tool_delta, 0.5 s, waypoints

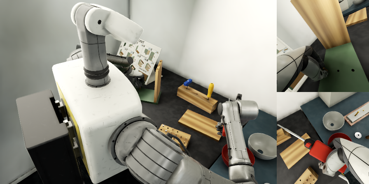R 401 789 732, -56 69 45, 74 66 -9, 0, tips 17 39 129, 23 56 131, 5 48 129, -11 56 129. L 15 943 1284, 12 99 -2, -97 12 -21, 5, tips 16 -35 134, 17 -66 136, 7 -47 76, -11 -43 69. Base. Camera 1736, 0 61 79, 100 0 0

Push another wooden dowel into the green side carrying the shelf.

R500499499500500500500t492521493i499487495m500499500r500499499 L503510479488495499501t500500500i500500500m500500503r500500502 B500500500
